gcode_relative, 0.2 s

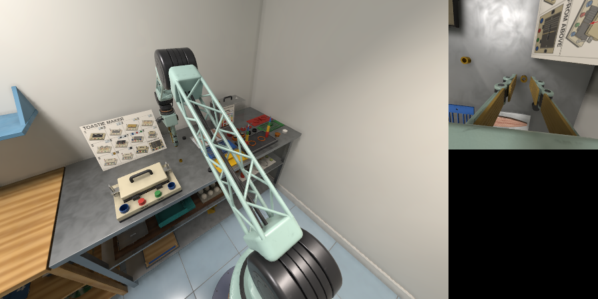R 1020 -57 51, -1 0 -100, 100 -2 -1, 40. Base. Camera 50 161 743, 63 -44 -64, -57 -82 0

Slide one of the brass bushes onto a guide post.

G91 G1 X0.4 Y-0.2 Z-1.5
